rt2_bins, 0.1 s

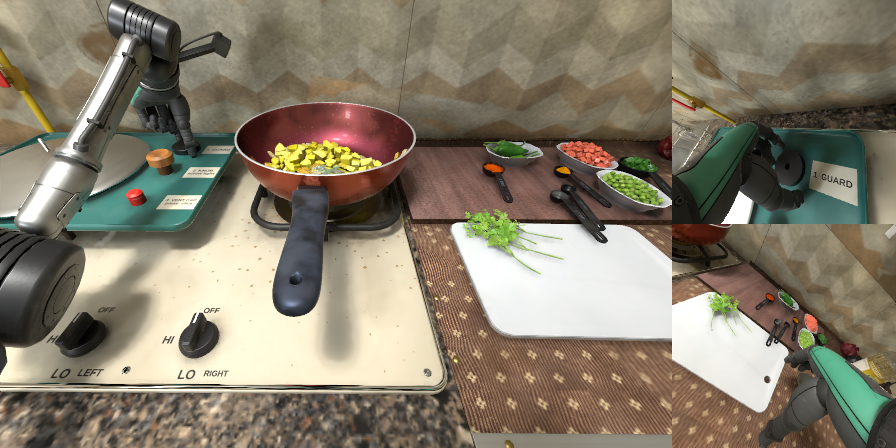R 389 -451 106, 0 0 -100, 100 0 0, 96, tips 15 -12 123, 21 106 124, 4 106 125, -13 107 122, -28 104 102. L 746 301 66, 0 0 -100, -77 -64 0, 46, tips 15 -6 125, 15 -88 126, 6 -44 74, -10 -40 66, -21 -39 59. Base. Head 0 24. Camera 216 0 305, 76 0 -65, 0 -100 0

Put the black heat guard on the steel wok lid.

0 128 128 128 128 128 128 0 128 128 128 128 128 128 128 128 128 128 128 128 128 128 128 128 128 128 128 128 128 173 128 125 128 128 131 128 128 128 128 128 128 127 128 128 128 128 128 128 128 128
